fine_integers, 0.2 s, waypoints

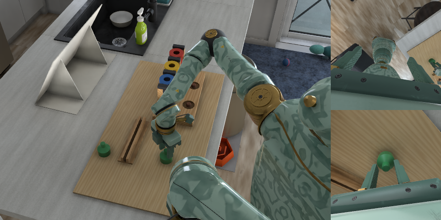R 280 -415 969, -1 0 -100, -20 98 0, 38. L 435 49 1297, 0 0 -100, 0 -100 0, 110. Base. Camera 599 312 1983, -28 -64 -71, -92 40 0
28012,-41530,96910,3144,-31113,34,3794,43535,4895,129734,-31414,-21,3,11000,0,0,0

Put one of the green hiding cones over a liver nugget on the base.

28015,-41527,96940,3146,-31123,36,0,43508,4886,129740,-31415,-19,-3,11000,16,6,4
